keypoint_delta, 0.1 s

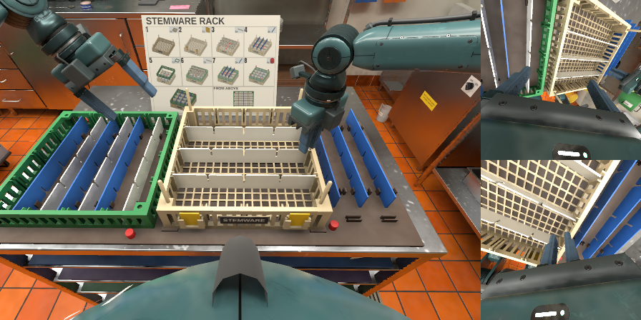R 150 369 378, 0 100 0, 79 0 61, 15. L -230 285 416, 50 86 0, 86 -50 0, 110. Base. Head 0 48. Camera 504, 0 74 67, 100 0 0

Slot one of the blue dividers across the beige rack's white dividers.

R532500515495500509505500491 L500500500 B500500500 E500500
